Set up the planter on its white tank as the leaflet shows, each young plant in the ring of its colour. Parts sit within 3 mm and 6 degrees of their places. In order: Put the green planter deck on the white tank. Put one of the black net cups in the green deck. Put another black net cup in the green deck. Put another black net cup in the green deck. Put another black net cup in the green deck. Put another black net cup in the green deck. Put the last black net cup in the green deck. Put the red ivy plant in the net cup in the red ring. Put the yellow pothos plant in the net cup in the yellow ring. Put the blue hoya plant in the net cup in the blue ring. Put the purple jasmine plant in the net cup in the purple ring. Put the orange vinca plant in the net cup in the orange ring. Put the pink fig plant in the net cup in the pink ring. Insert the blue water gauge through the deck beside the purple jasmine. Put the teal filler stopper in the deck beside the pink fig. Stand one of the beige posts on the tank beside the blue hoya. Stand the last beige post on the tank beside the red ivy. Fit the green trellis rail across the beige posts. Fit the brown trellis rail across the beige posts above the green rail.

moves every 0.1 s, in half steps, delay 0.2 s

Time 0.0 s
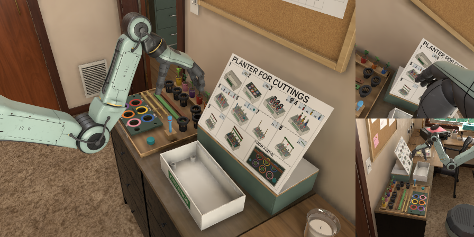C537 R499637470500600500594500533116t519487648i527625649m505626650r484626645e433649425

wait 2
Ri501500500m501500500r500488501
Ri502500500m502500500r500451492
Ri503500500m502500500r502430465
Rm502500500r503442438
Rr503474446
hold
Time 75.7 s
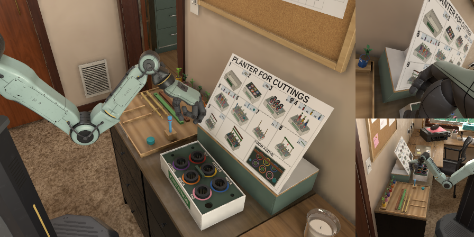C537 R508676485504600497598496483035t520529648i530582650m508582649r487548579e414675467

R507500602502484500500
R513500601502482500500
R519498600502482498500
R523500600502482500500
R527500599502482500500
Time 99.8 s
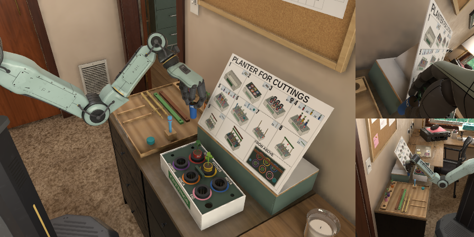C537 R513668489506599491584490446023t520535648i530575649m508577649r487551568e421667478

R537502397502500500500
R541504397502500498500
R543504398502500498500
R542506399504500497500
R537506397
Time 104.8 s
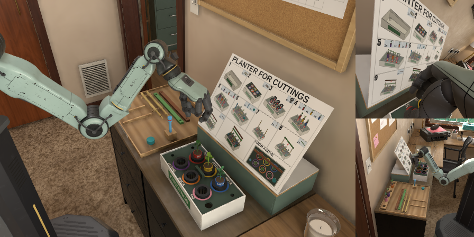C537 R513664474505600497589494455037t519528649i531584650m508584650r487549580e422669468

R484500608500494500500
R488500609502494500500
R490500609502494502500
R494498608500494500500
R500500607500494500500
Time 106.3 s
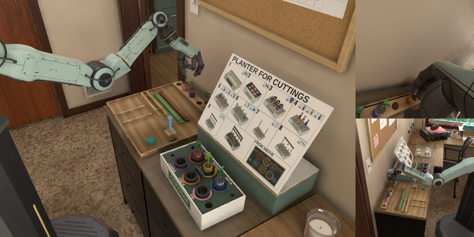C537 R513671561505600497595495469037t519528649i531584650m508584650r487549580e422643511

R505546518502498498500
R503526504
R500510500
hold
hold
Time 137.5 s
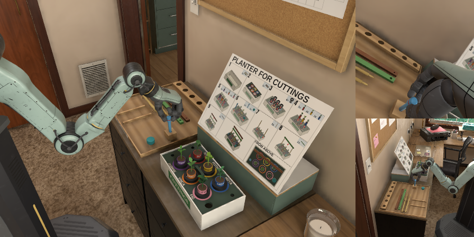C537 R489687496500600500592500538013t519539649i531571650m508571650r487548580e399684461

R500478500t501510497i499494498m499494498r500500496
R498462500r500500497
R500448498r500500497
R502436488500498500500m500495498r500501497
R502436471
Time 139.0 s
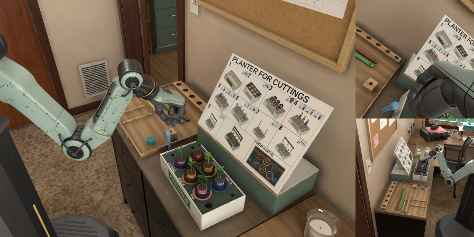C537 R492667458501600501589499545000t520552646i530565648m508564648r487551567e414677443

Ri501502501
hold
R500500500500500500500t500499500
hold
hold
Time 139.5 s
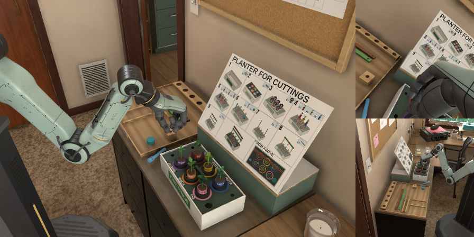C537 R492667453501600500589499546005t519545649i531568650m508568649r487548580e414676442

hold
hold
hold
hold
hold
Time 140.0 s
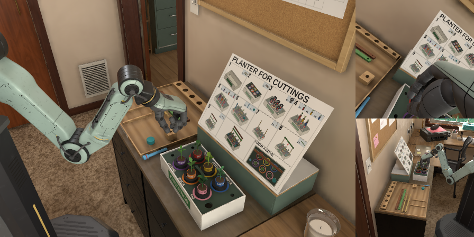C537 R492667453501600501589499546005t519544649i531568650m508568649r487548580e414676442

Ri500501500
Rt500491502i500512503m499495496
Rt500474503i498529504m498484478
Rt500455501i492546500m499481456
Rt501455497i493539497m500491452
Rt500470496i495524496m502501467
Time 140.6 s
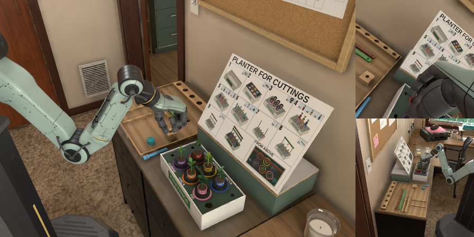C537 R492667453501600501589499546027t519527651i530590654m507555633r487548580e414676442

Rt500485497i495511497
Ri496505498m501502495
Rm500501498
hold
R498500500502502500500t500506501i499498501
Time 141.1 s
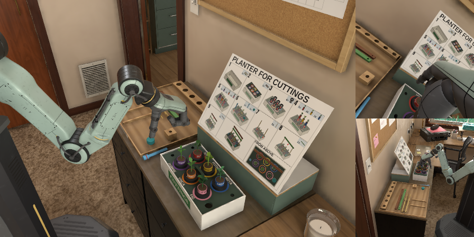C537 R492667453501600501589499546083t519487648i520625648m508553590r487548580e414676442

R494504501504506499500t500510501i499494501
R490508503508512499500t500512501i500492502
R485512506512520500500t500511500i500491501
R479516507516526500500t500511500i500490500
R477520509518530499500t500510500i500490500
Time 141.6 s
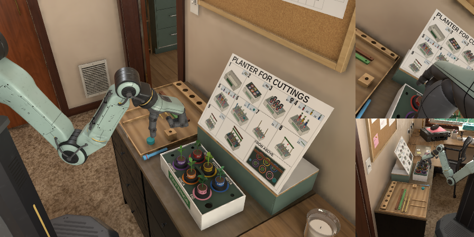C537 R490668454501600506593497538065t519501649i519616650m508553590r487548580e410679442

R475520510520530499500t500511500i500490500
R475520510520530499500t500511500i500490500
R477522509520530499500t500510500i500490500
R477522509520530499500t500509500i500490500
R475520510520530499500t500509500i500489500
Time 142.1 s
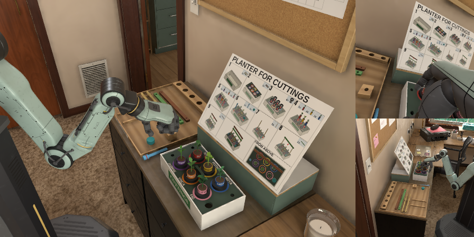C537 R484674457506597524599492508040t519517649i519599650m508553590r487548580e395686445

R473520510518530499500t500509500i500489500
R475522510518530499500t500509500i501489500
R475522512520530499500t500502500i500494500
R475522512520530499500t500503500i500494500
R473522510520532499500t500501499i500497499
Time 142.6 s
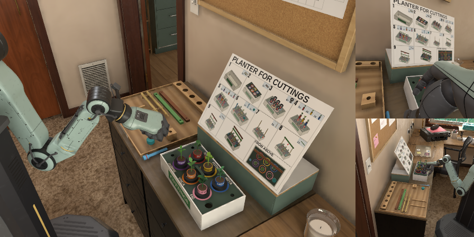C537 R478679461516591539597492478020t519530649i520583650m508553589r487548580e377691448

R473522510520532499500t501506499i501492499m500500498r500500498
R473524512518530501500t500501500i500499500m500500501r500500499
R475524512518530499500t500501500i500498500m500500501
R475524512520530499500i500502500r500500501
R473524512520530499500
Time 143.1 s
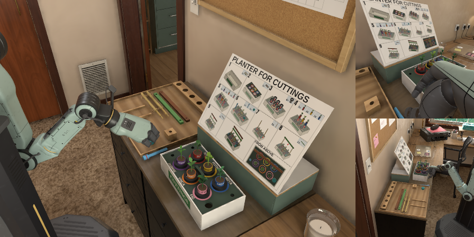C537 R471685464529582548586499449014t520532648i520578650m508552590r487548579e357692450

R473524512520530499500
R473526512520530499500
R473530512518530499500
R475532512518530499500
R475534512518528499500
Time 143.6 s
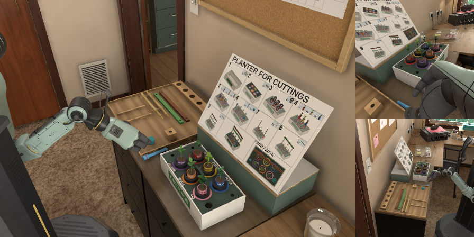C537 R465692468545573552568510428015t520533648i521579650m508553590r487548580e340690447

R479534511516524500500
R485532508512518500500
R493526505508510501500
R496512503
R498504500500502500500
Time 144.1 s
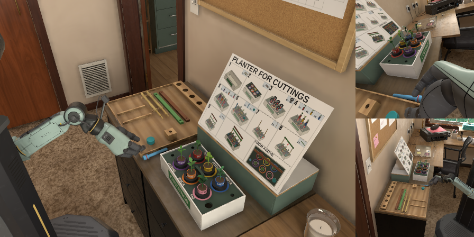C537 R460700470555566552553521418015t520533648i521579650m508553590r487548580e332688441

hold
hold
R506518497
R508536497500498502500
R506528497
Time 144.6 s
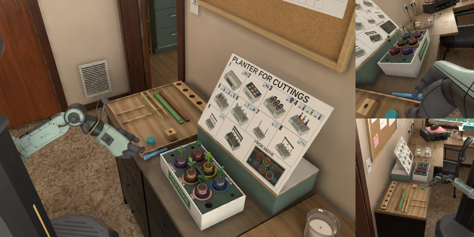C537 R461702470555566551552521417015t520533648i521579650m508553590r487548580e332688441

R503512495
R505504491498500498500
R508500485495500497500
R511500482
R511502482496500499500i499502501
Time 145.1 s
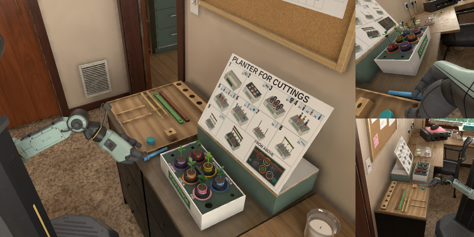C537 R462706468555566551553519417014t520533648i521578650m508553590r487548580e331688442

R511504482495500497500
R511506482495502497500
R512508484i499503501
R512508484498500498500i499502500
R511502482498500498500i500500499
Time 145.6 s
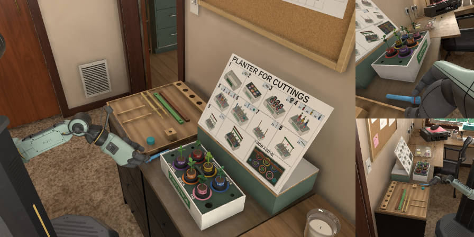C537 R466707463557566548553515417015t520533648i520580651m508553590r487548580e332688445

R508500483i500499499
R504498489
hold
hold
hold
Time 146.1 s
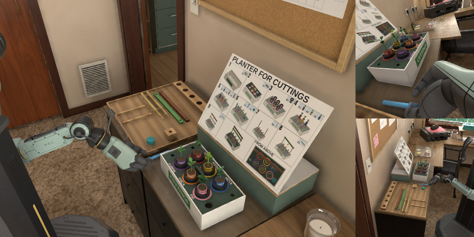C537 R468707459557567548553514417015t520533648i520580650m508553590r487548580e333688446

R502504502498496500500
R504508501496494501500
R504508499496492501500
R502508502496492501500
R502508502496492501500
R504506499496494501500
